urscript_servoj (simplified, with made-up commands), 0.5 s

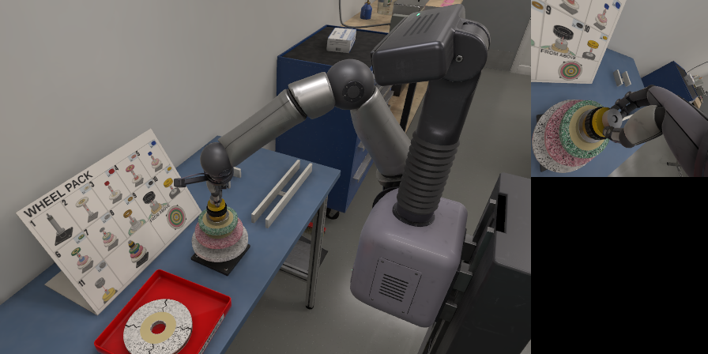R joints 152 -8 28 99 -51 -60 113, 498 -40 200, 0 1 -100, 58 -81 -1, 22, tips 12 22 104, 20 57 106, 4 55 104, -8 35 47. Torso joints 725. Base. Camera 38 557 806, 38 -71 -59, -88 -47 0
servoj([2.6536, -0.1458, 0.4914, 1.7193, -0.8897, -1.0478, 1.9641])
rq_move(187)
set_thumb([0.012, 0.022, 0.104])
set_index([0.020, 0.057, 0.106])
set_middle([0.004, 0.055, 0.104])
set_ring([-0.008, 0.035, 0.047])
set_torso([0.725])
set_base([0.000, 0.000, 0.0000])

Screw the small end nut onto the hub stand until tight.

servoj([2.4811, -0.2214, 0.4739, 1.4115, -0.6922, -1.4450, 2.2993])
rq_move(234)
set_thumb([0.018, 0.045, 0.096])
set_index([0.018, 0.045, 0.102])
set_middle([0.004, 0.047, 0.101])
set_ring([-0.008, 0.036, 0.047])
set_torso([0.726])
set_base([0.000, 0.000, -0.0002])
